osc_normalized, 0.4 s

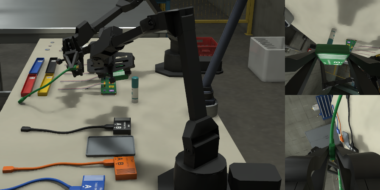R 452 -34 145, -17 98 -13, -20 -16 -97, 10. L 286 23 148, -26 -77 -58, 96 -17 -21, 55. Camera 191 1397 618, 1 -93 -37, -100 -2 1

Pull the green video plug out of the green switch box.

[-0.003, 0.038, -0.026, 0.003, 0.010, 0.014, 1.00, 0.104, 0.034, -0.004, 0.009, 0.006, 0.094, -0.35]
